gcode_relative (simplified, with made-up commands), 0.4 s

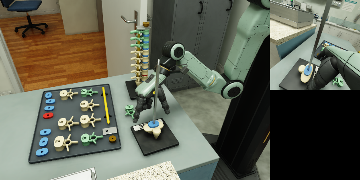R 502 46 96, -1 34 -94, 100 3 0, 82, tips 20 -13 148, 19 125 148, 8 52 89, -14 49 80. Base. Camera 766 610 686, -26 -75 -60, -95 32 0

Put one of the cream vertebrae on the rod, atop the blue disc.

G91 G1 X50.4 Y-17.9 Z23.3 A-0.1 B-0.4 C4.5 S69.7
M100 (thumb) 0.1 10.4 0.9
M100 (index) -0.1 -9.4 0.5
